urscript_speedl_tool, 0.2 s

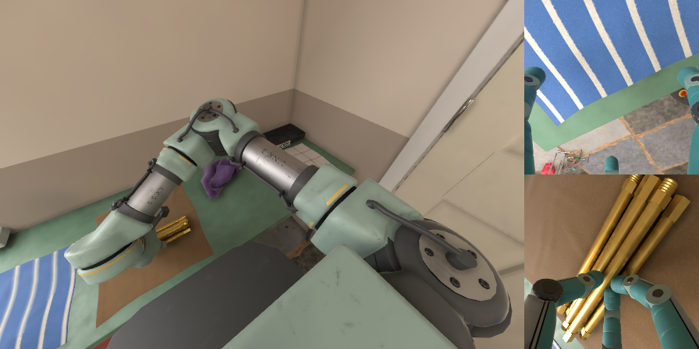R -313 489 208, -29 87 40, 50 49 -71, 7, tips 0 -19 147, 6 4 146, -6 4 146. L -548 472 -72, 0 100 0, 82 0 57, 142, tips 0 82 147, 71 -41 147, -71 -41 147. Base. Head -35 45. Camera 1263, 0 71 71, 100 0 0

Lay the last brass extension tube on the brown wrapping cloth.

speedl(in_tool([0.000, 0.000, 0.000, 0.00, 0.00, 0.00]), a=5) # right
rq_move(227) # right
set_thumb([0.000, -0.022, 0.008]) # right
set_index([0.056, 0.029, 0.016]) # right
set_middle([-0.055, 0.029, 0.017]) # right
speedl(in_tool([0.000, 0.000, 0.000, 0.00, 0.00, 0.00]), a=5) # left
rq_move(0) # left
set_thumb([0.000, 0.000, 0.000]) # left
set_index([0.000, 0.000, 0.000]) # left
set_middle([0.000, 0.000, 0.000]) # left
set_base([0.000, 0.000, 0.00])
set_head([0.00, 0.00])
